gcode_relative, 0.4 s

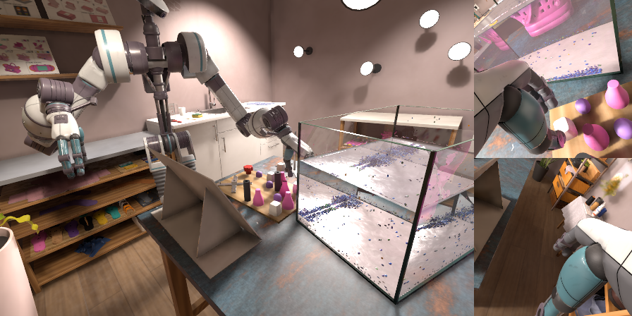R 447 -362 252, 0 0 -100, 100 0 0, 119, tips 21 -14 152, 30 130 154, 6 130 155. L 662 372 89, 0 -1 -100, -90 -44 0, 44, tips 21 -26 153, 30 -90 154, 5 -90 155. Camera 1261 -199 470, -84 42 -34, 47 88 -7

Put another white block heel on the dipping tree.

T1 G91 G1 X-0.1 Y0.1 Z0.0
T2 G91 G1 X-0.5 Y0.2 Z-32.0 A0.5 B-0.1 C-1.0 S39.6
T2 M100 (thumb) -0.2 -3.6 0.5
T2 M100 (index) 0.0 2.9 0.0
T2 M100 (middle) 0.0 4.5 -1.0
